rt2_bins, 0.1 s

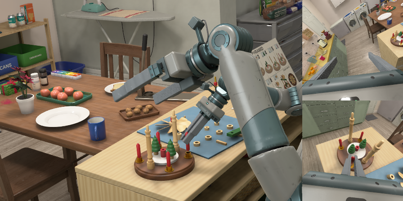R 637 -24 100, 51 49 -71, 69 -72 0, 12. L 460 554 491, 86 1 -52, -21 -91 -36, 128. Base. Camera -105 1473 876, 47 -81 -35, -88 -47 -9

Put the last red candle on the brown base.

0 128 128 126 128 128 128 255 128 128 128 128 128 128 0 128 128 128
